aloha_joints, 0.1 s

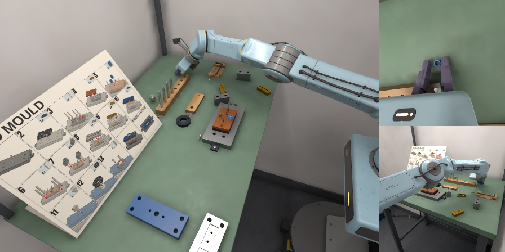R joints 9 80 -43 27 54 53 126, 881 -217 19, 66 0 -75, 0 -100 0, 22. Torso joints 516. Camera 440 576 570, 33 -62 -71, -91 -41 -6
[0.161, 1.392, -0.744, 0.476, 0.944, 0.924, 2.201, 0.30, 0.516]

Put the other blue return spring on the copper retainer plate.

[0.159, 1.391, -0.740, 0.483, 0.948, 0.917, 2.196, 0.30, 0.516]
